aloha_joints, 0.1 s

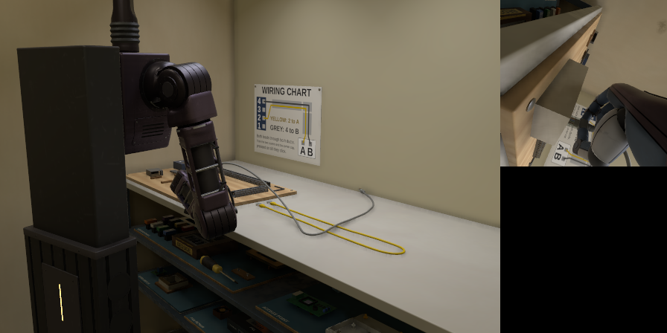R joints 6 12 -58 108 -52 -44 -10, 440 71 915, 92 -26 -29, 30 94 13, 1, tips 13 30 89, 15 48 91, 6 38 52, -9 37 47, -18 36 42. Torso joints 737. Base. Camera -735 -927 1287, 79 58 -20, 59 -81 0
[0.111, 0.209, -1.017, 1.891, -0.909, -0.764, -0.182, 0.01, 0.013, 0.030, 0.089, 0.015, 0.048, 0.091, 0.006, 0.038, 0.052, -0.009, 0.037, 0.047, -0.018, 0.036, 0.042, 0.737, 0.000, 0.000, 0.000]

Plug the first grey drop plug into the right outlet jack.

[0.121, 0.196, -1.033, 1.874, -0.894, -0.805, -0.238, 0.00, 0.020, 0.056, 0.069, 0.022, 0.022, 0.068, 0.006, 0.038, 0.052, -0.009, 0.037, 0.047, -0.018, 0.036, 0.043, 0.737, 0.000, 0.000, 0.000]
